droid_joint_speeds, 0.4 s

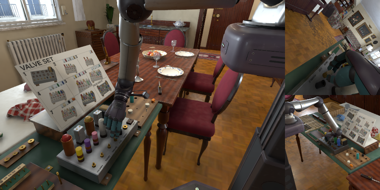R joints -16 99 -29 70 -82 -81 0, 475 125 95, 10 32 -94, -35 90 27, 10, tips 15 34 125, 24 59 125, 6 59 126, -10 41 66, -22 39 60. Torso joints 967. Base. Camera 183 541 558, 34 -81 -49, -92 -40 2

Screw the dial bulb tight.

[0.10, -0.16, 0.34, 0.59, 0.74, 0.33, -0.18, 1.00, 0.005, 0.028, -0.012, -0.002, -0.008, -0.004, 0.000, -0.009, -0.006, 0.000, 0.000, -0.007, 0.002, 0.001, -0.008, 0.000, 0.000, 0.000, 0.000]
